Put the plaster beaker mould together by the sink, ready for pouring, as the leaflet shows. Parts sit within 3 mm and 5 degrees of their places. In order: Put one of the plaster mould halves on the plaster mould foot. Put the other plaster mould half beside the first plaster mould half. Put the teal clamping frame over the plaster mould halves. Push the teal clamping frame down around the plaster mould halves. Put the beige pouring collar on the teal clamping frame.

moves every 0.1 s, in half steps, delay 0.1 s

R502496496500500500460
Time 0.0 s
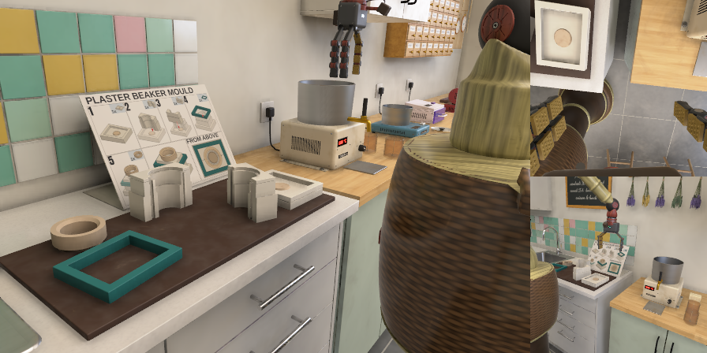C519 R552525530500600500548500588132e580397448

R492500492500504500460
R479504487500510500460
R453512476500520500500
R424520464500530500460
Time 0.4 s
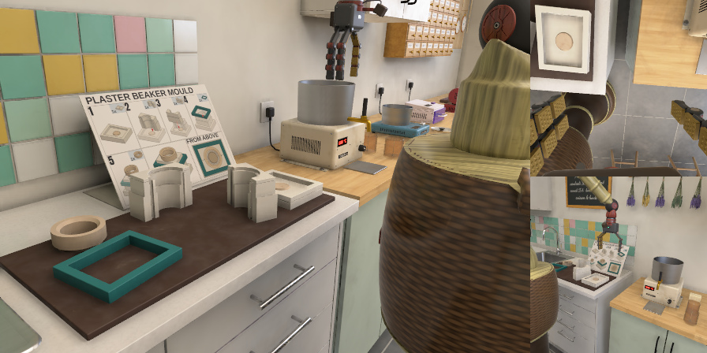C519 R549526529500600500553500585124e579397448

R402530453500540500460
R389534449500546502460
R385534447500548502460
R385532445500548502460
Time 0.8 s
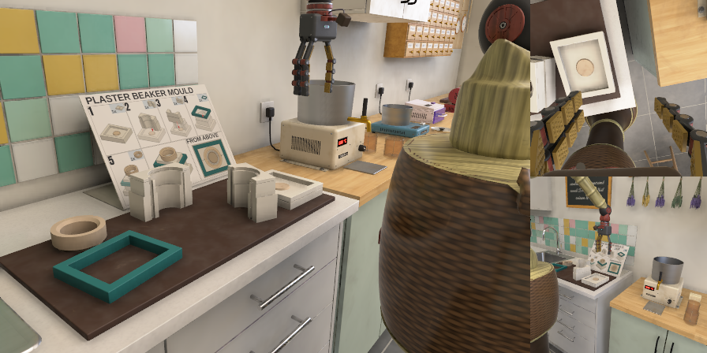C519 R526533519501600500577499564088e571399448

R385534445500550502460
R383534445500550502462
R383534445500548504500
R383536445500548504500
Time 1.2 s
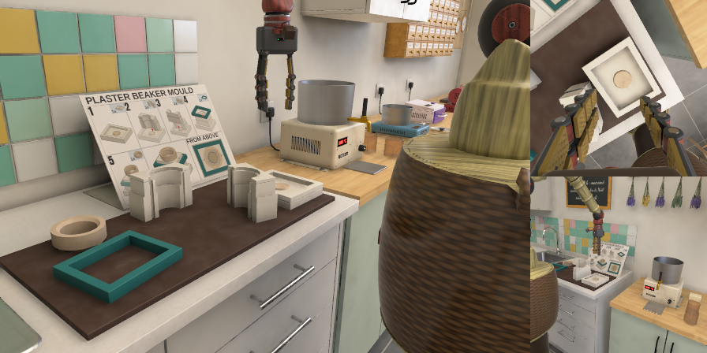C519 R501541508502600500595498532052e557404449

R385536445500550504500
R383534447500550502500
R383534447500550502500
R383534447500550504500
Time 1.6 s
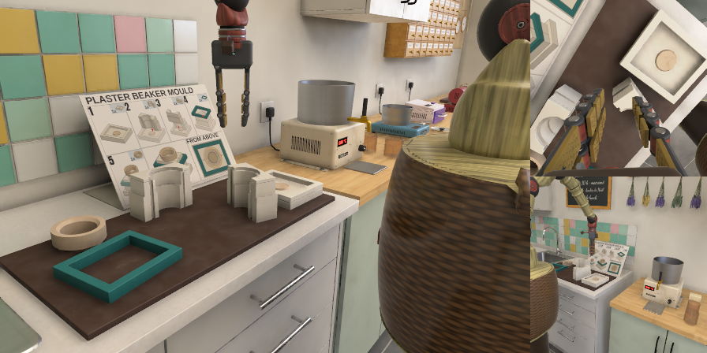C519 R475549497502600500600498495037e542411449

R385534447500550504500
R385534449500550504500
R390534451500546504500
R400530457500542504500
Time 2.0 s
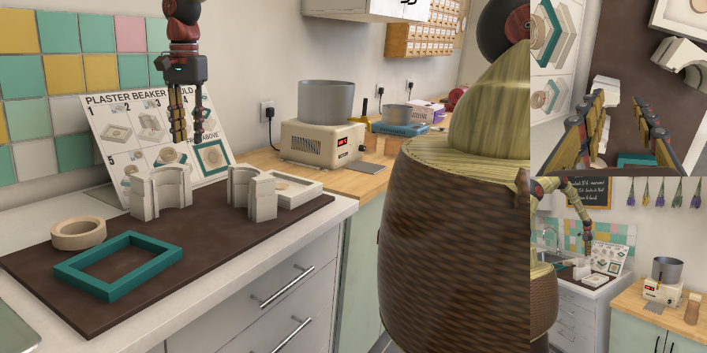C519 R449558486501600500591499458037e525422447

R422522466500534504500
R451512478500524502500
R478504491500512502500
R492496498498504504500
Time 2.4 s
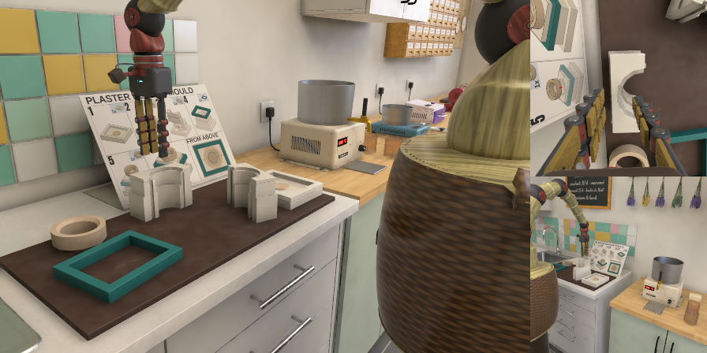C519 R435563479502600500580499440037e514432444

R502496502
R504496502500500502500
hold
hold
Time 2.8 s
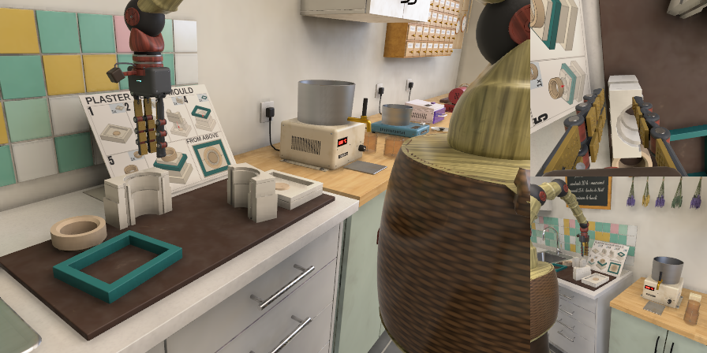C519 R434563479500600500579500439037e513432444

R500498500
R494500492
R485502481
R468506463
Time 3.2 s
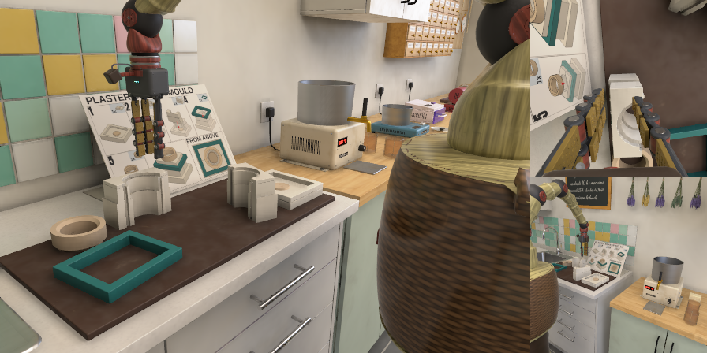C519 R433563478500600500579500439037e513433444

R458510454
R464522460
R479532475
R494546490
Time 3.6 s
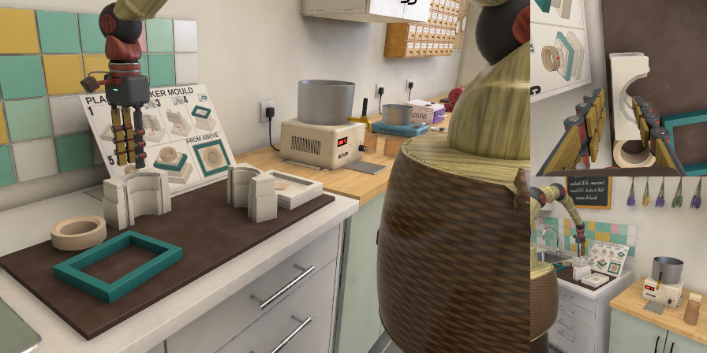C519 R424568469501600500579500439037e507438440

R502552500500502502500
R506544502
R504526500
R502510500
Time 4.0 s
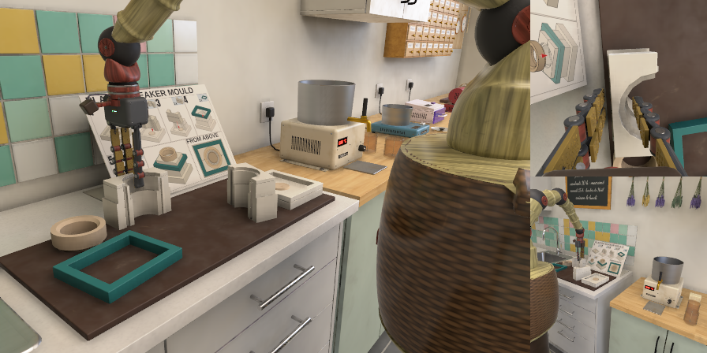C519 R423578468501600500578500438037e504444440

hold
hold
hold
hold
hold
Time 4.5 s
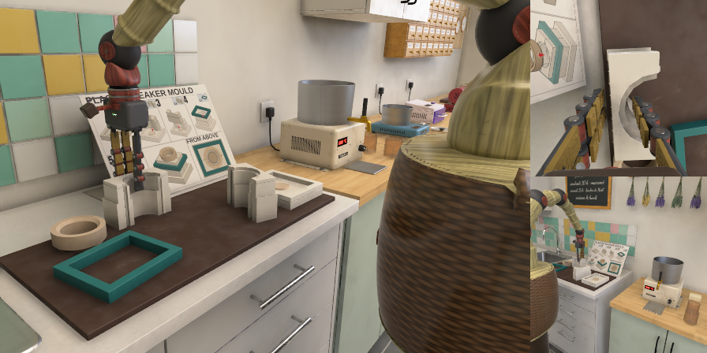C519 R423579468500600500579500438037e503445440

R506494502
hold
hold
hold
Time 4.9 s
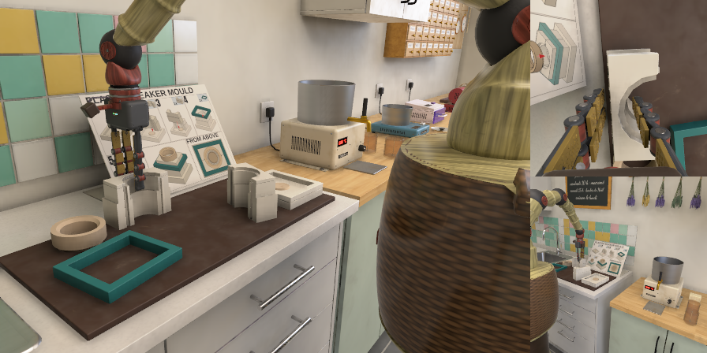C519 R424579468500600500579500438037e503445440

R504496500498500500463
hold
hold
hold
hold
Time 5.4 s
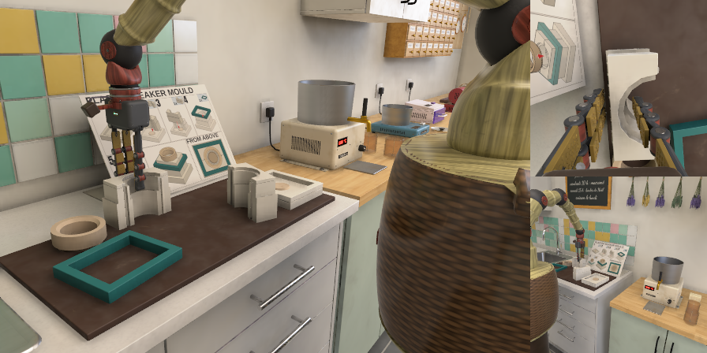C519 R424579468500600500578500438037e503445441

hold
hold
hold
R504496502
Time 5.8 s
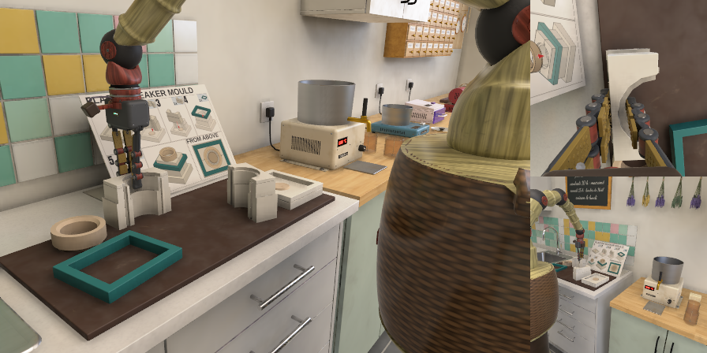C519 R424579468500600500579500438017e503445441

hold
hold
hold
R504494500
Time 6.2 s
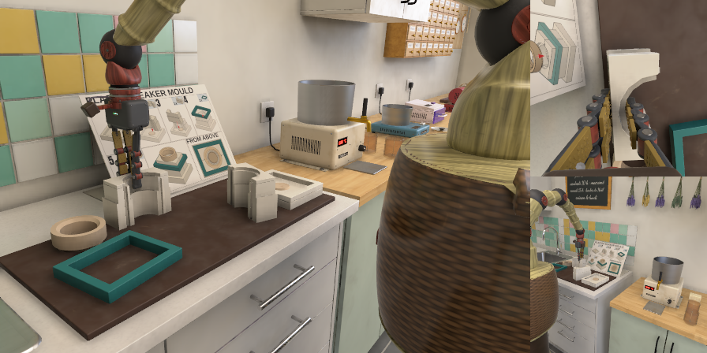C519 R424579468500600499579499438016e503445441

R504482500
R504466502
R510432506500494502500
R522400509500488500500
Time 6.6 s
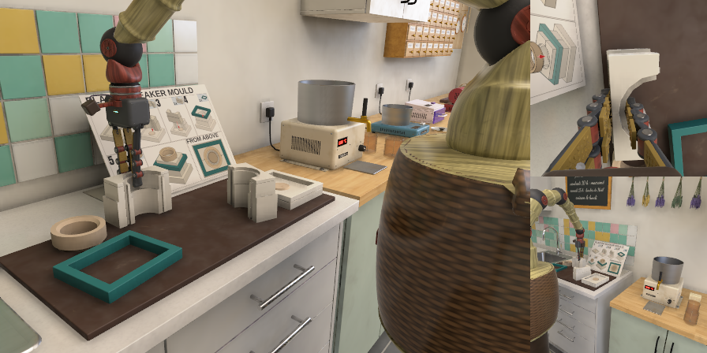C519 R424576469500600500579500438016e504443440

R549396520500474500500
R578414530500458500500
R600442539500446498500
R610456547500438498500
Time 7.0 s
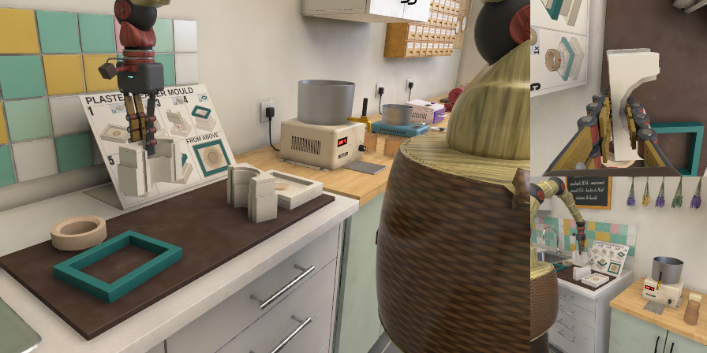C519 R434558472499600500589501455016e516428440

R614468547498436498500
R616468547500436498500
R616468547500434496500
R618466546500434496500
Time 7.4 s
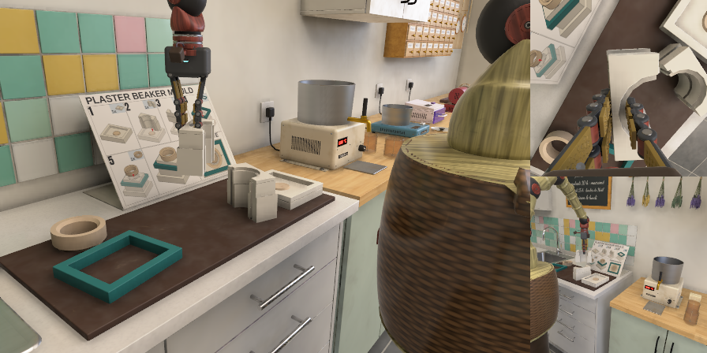C519 R458551482499600500600501500016e532416443

R618468546500434498500
R616468549500434498500
R612476547500438498500
R606490543502442498500
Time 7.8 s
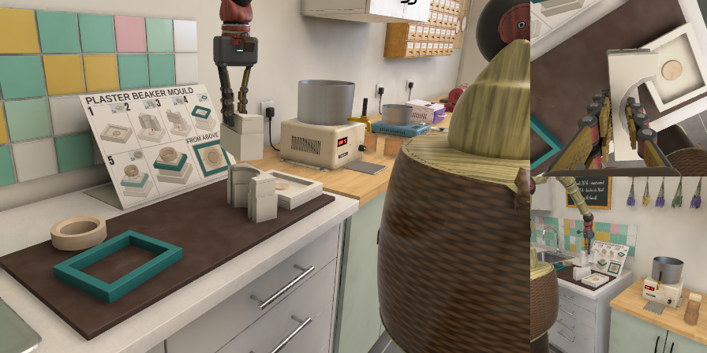C519 R483545492499600500587501548016e547407444

R584522532502452496500
R557552521500466496500
R531574513500482498500
R514580505502492498500
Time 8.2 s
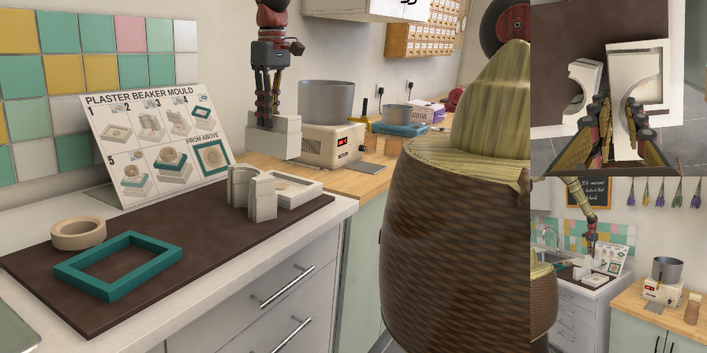C519 R501550499500600499565501576016e554406448

R506564500
R502544496
R502518496
hold
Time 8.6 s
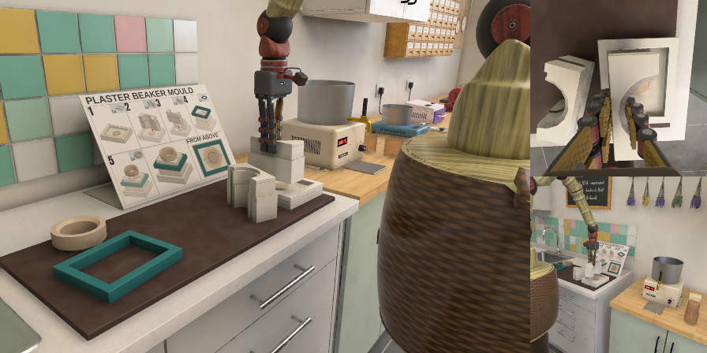C519 R502566500501600500562500578016e549413454

hold
R500494500
hold
R498502500500502500500
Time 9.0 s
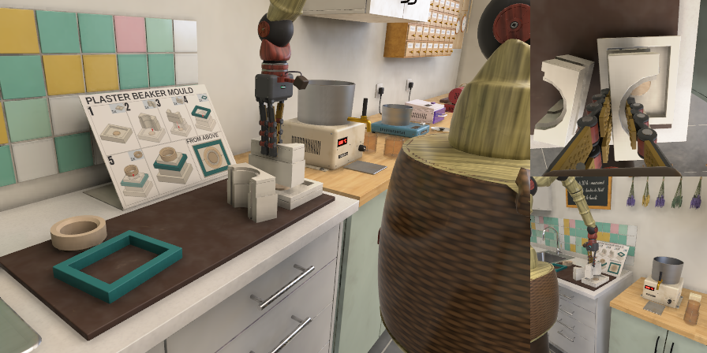C519 R503566500500600500562500578016e548414454

R498508498500504500500
R500512496
R502512498
R502512496
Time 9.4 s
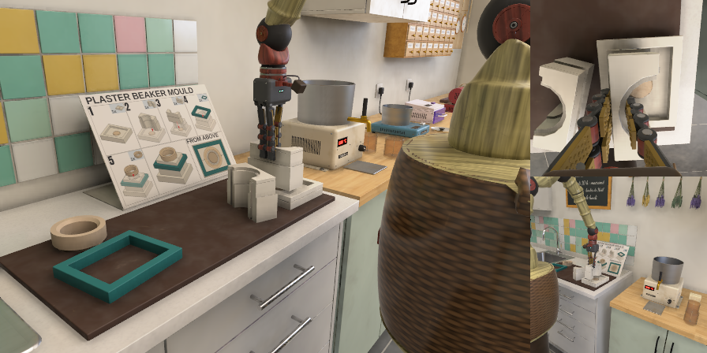C519 R502569500501600500564500577016e547416456

R500510494
R498508496
R500506498
hold
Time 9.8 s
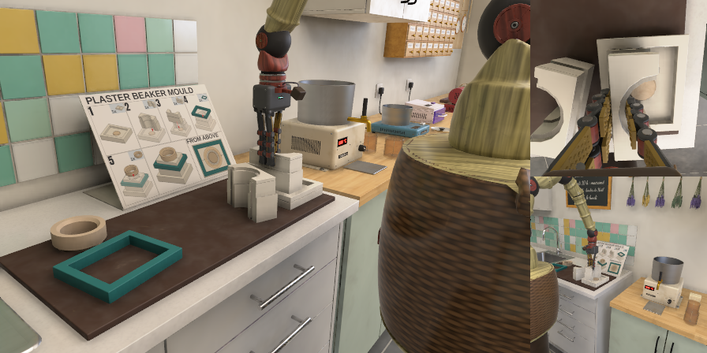C519 R502573499501600500564500577016e545418457

hold
hold
hold
R502498498500500500525
hold
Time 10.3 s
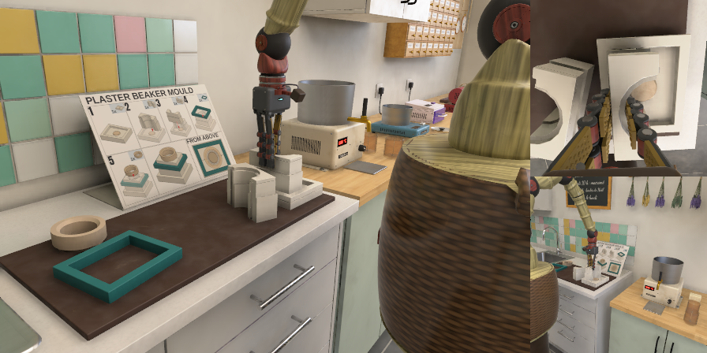C519 R502574499501600500564500577016e545418457

hold
hold
hold
R502498500
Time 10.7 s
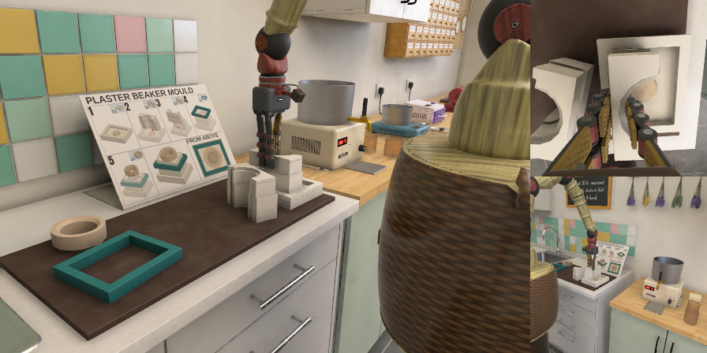C519 R502574499501600500564500577017e544418457

hold
hold
R502496498
R502482498
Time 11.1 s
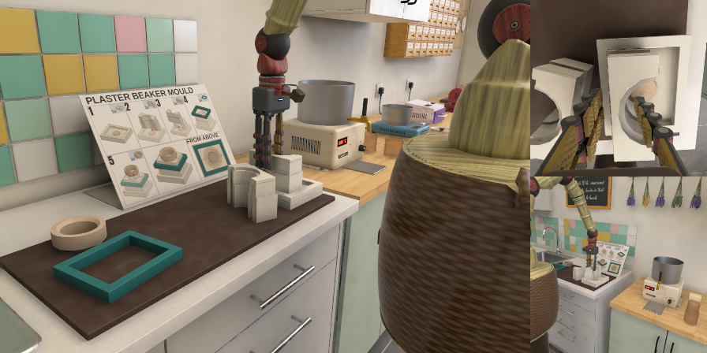C519 R501574499501600500564500577041e544419457

R502466498
R500448494500502500500
R499436488500504500500
R486446467500516500500
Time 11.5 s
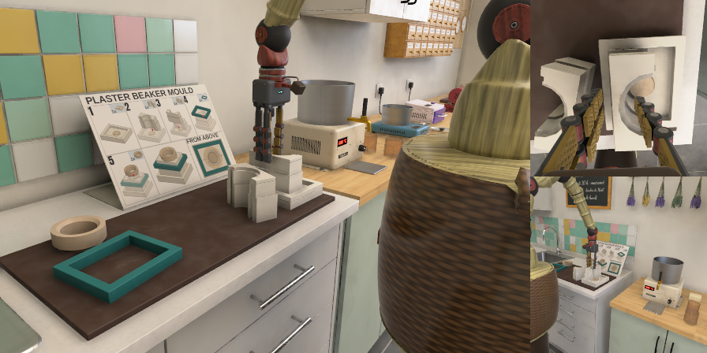C519 R501568499501600500564500577042e547415455

R475468441500528500500
R466486426500534500500
R466490426500532500500
R477502447498524500500
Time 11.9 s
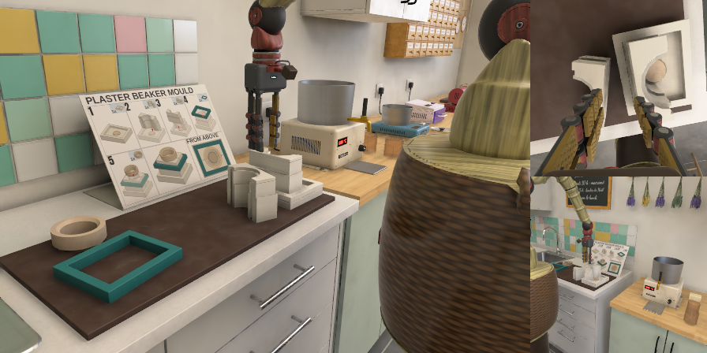C519 R496560488500600500577500564042e548410446

R491514474498512502500
R500516492498504502500
hold
hold
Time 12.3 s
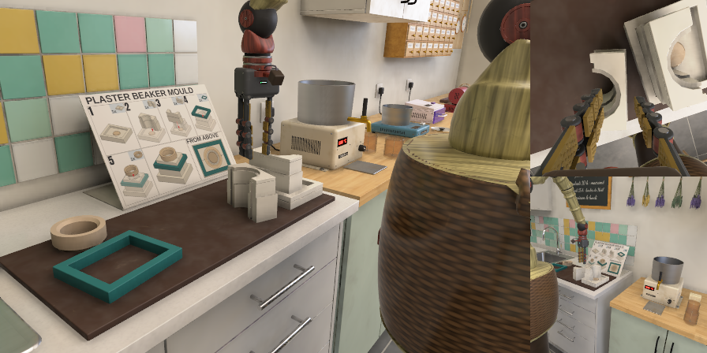C519 R493562481500600500584500555042e546410443

hold
hold
hold
hold
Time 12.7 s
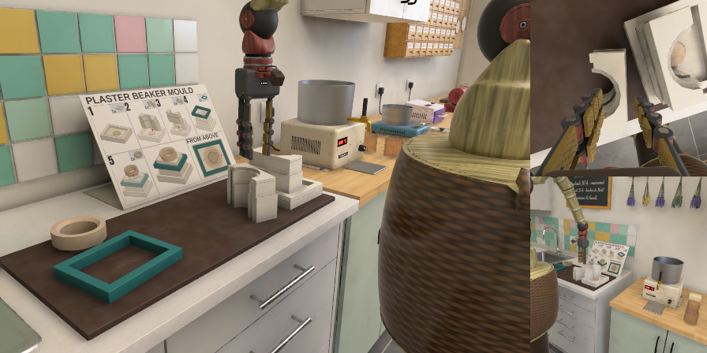C519 R493562481500600500584500555042e546410443

R502498500
hold
hold
R502514500
R502534500
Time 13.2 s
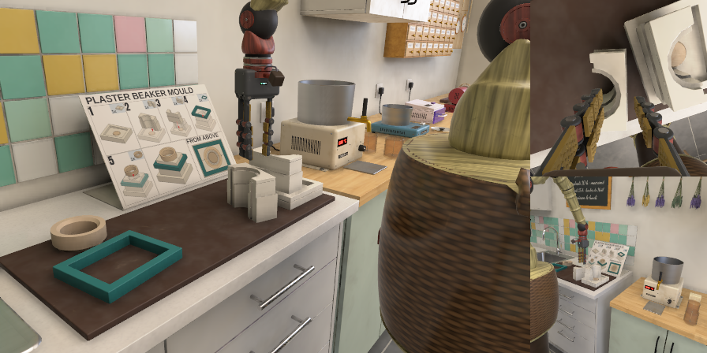C519 R493563481500600500584500555042e546410443

R502556502
R502566502
R504556500
R504534500
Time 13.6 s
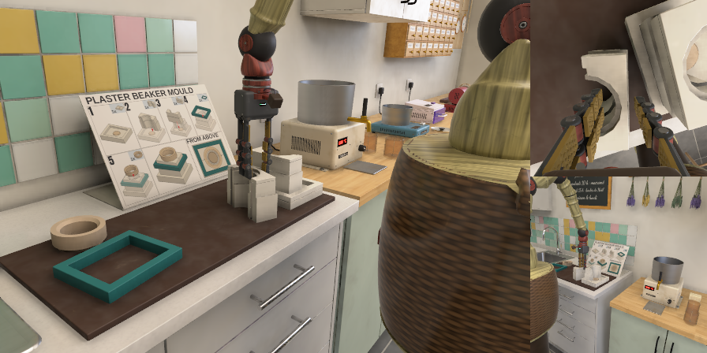C519 R493576481500600499584500555042e540417448

R504514498
hold
hold
hold
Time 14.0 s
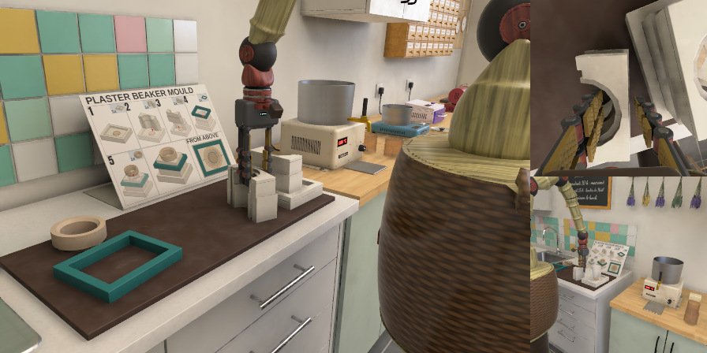C519 R493579481500600500584500555042e537420449

R502498502500500500460
hold
R502496500
hold
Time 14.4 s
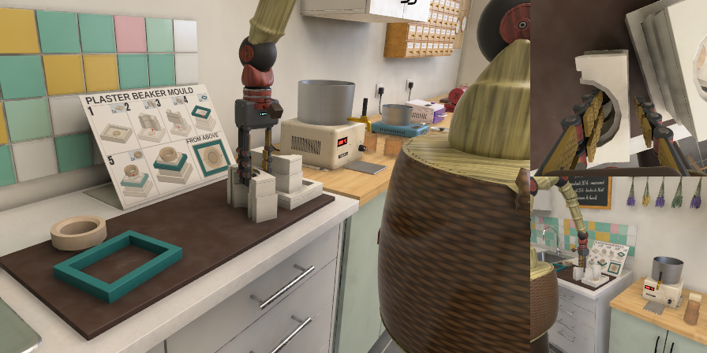C519 R493579481500600500584500555041e537420449

hold
hold
hold
hold
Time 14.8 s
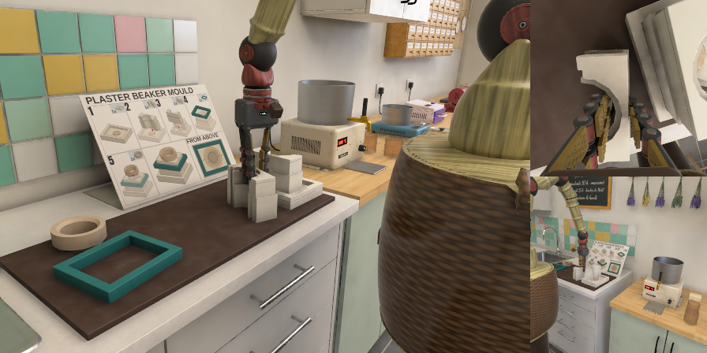C519 R493579481500600500584500555023e537420449

hold
hold
R502494500
R502482500
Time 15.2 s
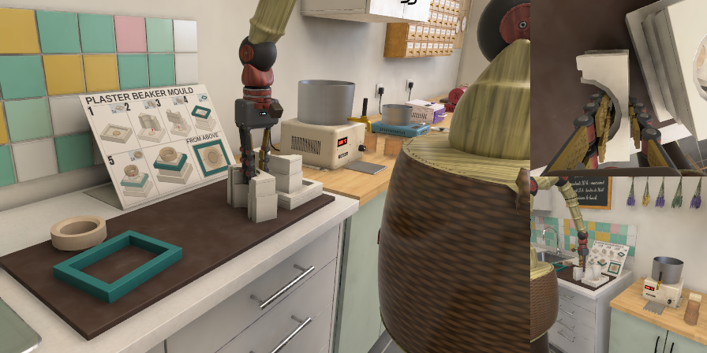C519 R493579481500600500584500555023e537420449

R502460500
R502424502
R506392502
R513376515500498500500
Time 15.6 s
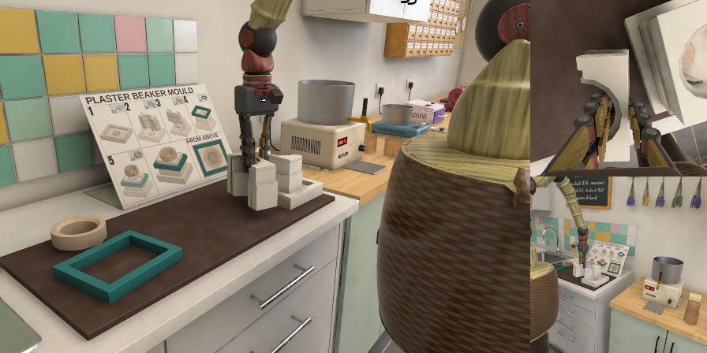C519 R493569481500600500584500555022e541415447

R521376531500494500500
R537394558500486500500
R550414580500482500500
R559432595500480500500
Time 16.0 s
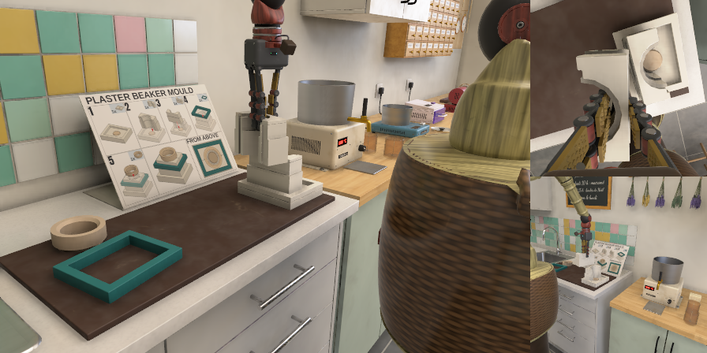C519 R499545490500600500579500561022e555403441

R563444601502478500500
R565462597502478500500
R560484585502480500500
R545522562502484500500
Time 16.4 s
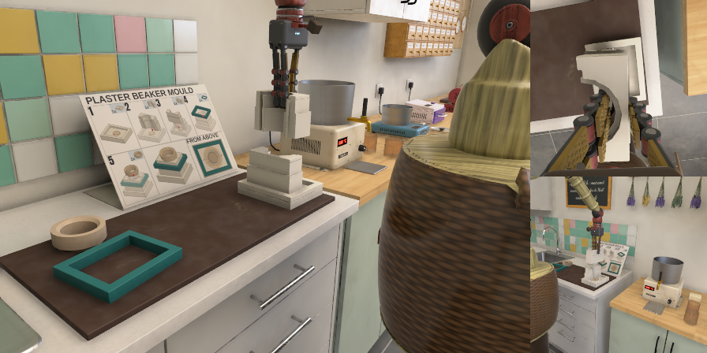C519 R512536510499600499569501573022e563401445

R528558541502490498500
R513578519502494498500
R504582504
R502580498
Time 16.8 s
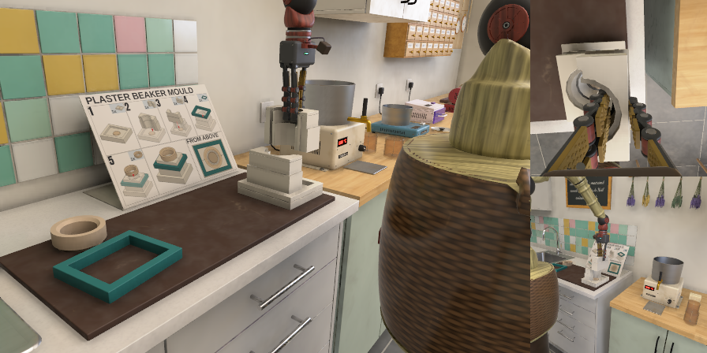C519 R517550519500600500564500577022e561407455

R504576496
R504560496
R502540496
R500516498
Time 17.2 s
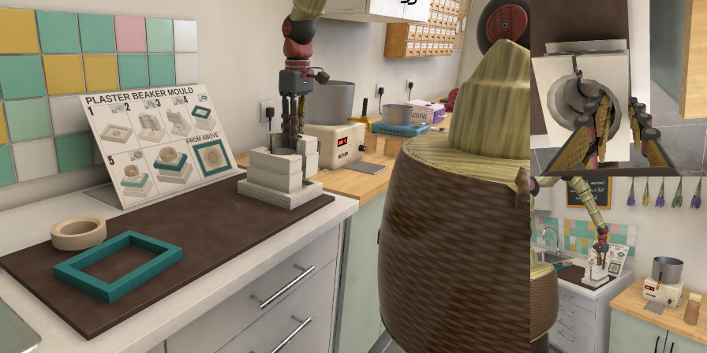C519 R517565518500600500564500577022e556415463

hold
R502492496
hold
hold
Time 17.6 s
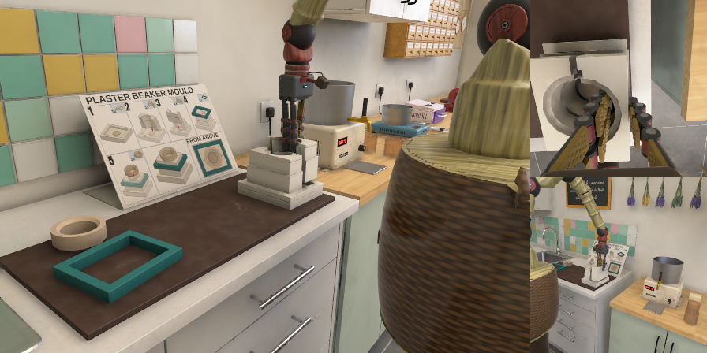C519 R517568518500600500564500577022e555416464

hold
hold
R500494496
hold
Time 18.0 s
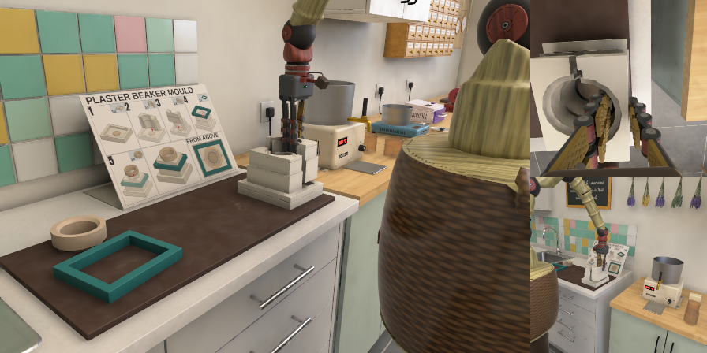C519 R517568518500600500564500577022e555416464

hold
hold
R495494488
R491496480
R489498480
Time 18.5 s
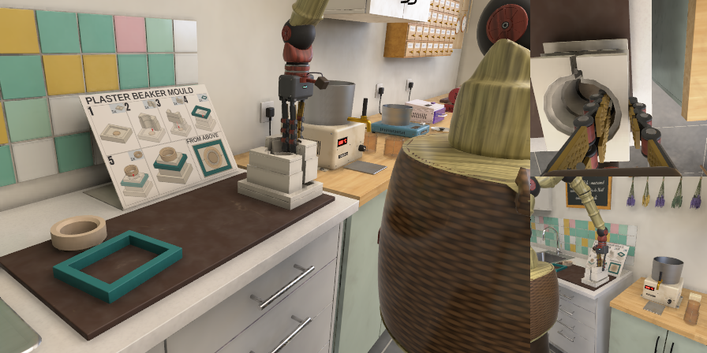C519 R517568518500600500564500577022e555416464

R491498486
R496504492
R500510496
R502512496
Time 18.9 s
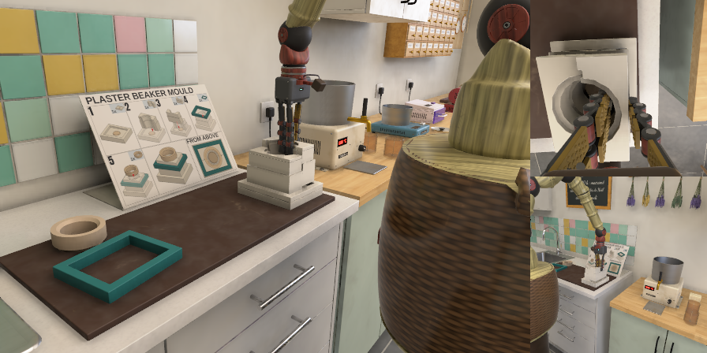C519 R515569515500600501563499577022e553417463

R502512496
R500508496
R500504496
hold
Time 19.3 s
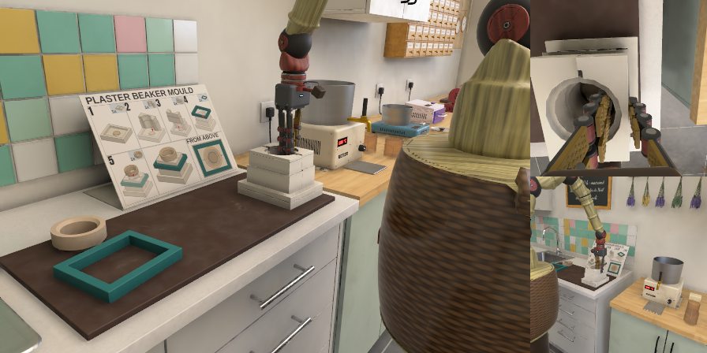C519 R515573515500600500563500577022e552419465

R502496496
hold
hold
R500498496500500500515
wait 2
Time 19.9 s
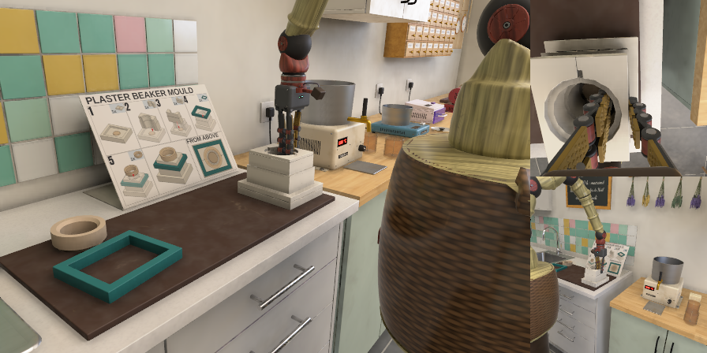C519 R515574515500600500563500578022e552420465

R502498496
hold
hold
R502488498
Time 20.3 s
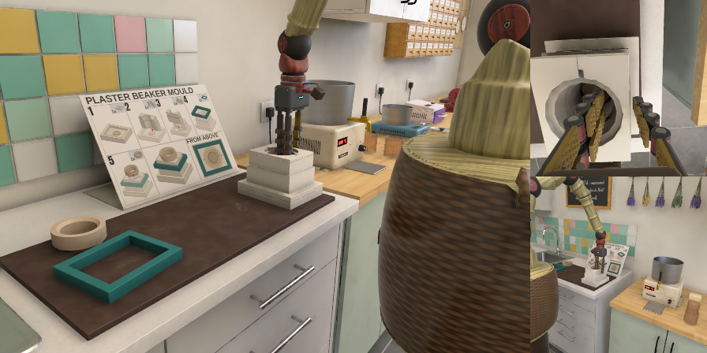C519 R515574515500600500563500577038e552420465

R502474498
R500446496
R498416492500498500500
R489408479500492500500
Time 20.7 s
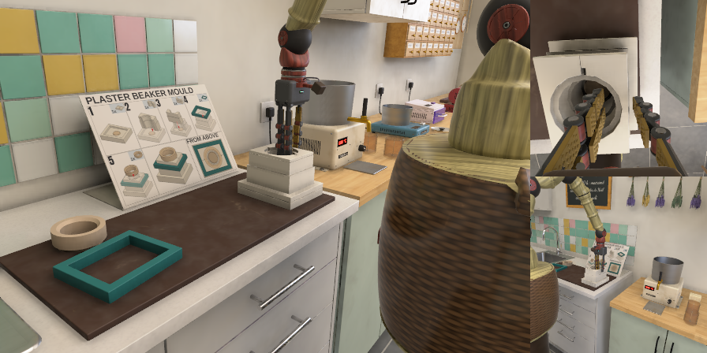C519 R515571515500600500563500577038e553416463

R478426457500482500500
R463460432500472500500
R448494410500462500500
R439518397498454500500
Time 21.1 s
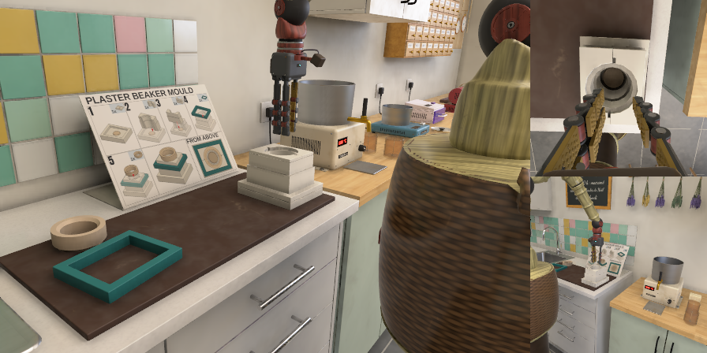C519 R510554507500600501553499585038e557408452

R437526391498452500500
R439526391498452500500
R441526391498452500500
R439524391498452502500
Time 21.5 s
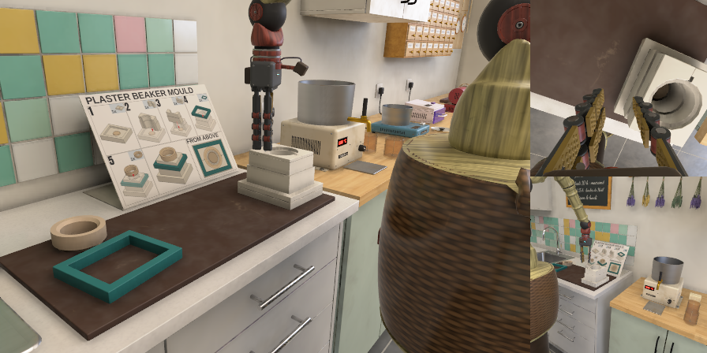C519 R496559484501600501521499598038e549409443

R439526391498452502500
R439526393498452502500
R439526393498452502500
R439526393498452502500
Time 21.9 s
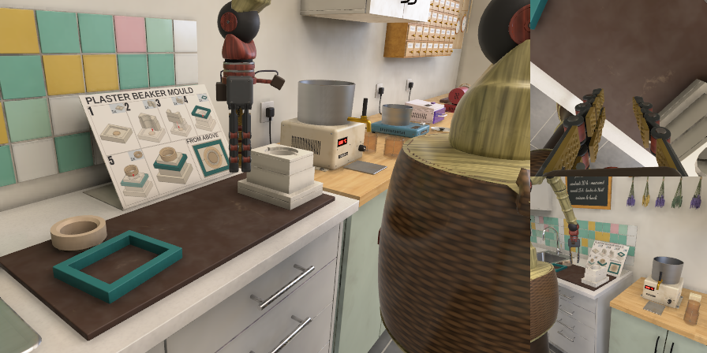C519 R482565461501600501485499599038e539412434

R441528393496452502500
R439526395496452502500
R439526395498452502500
R439526393498452502500
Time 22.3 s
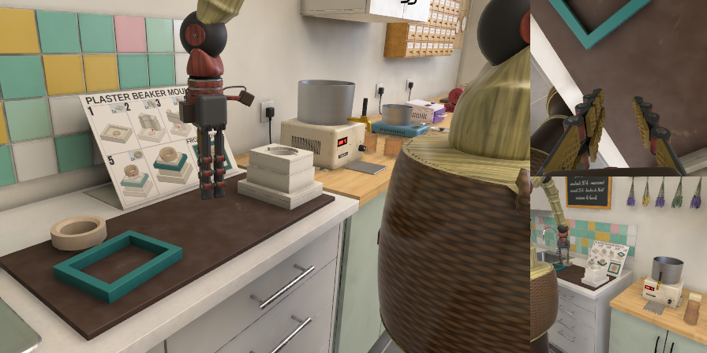C519 R470571440501600501455500589038e529417424

R439526393498452502500
R443524399498454502500
R450522408496458500500
R461516428496468502500
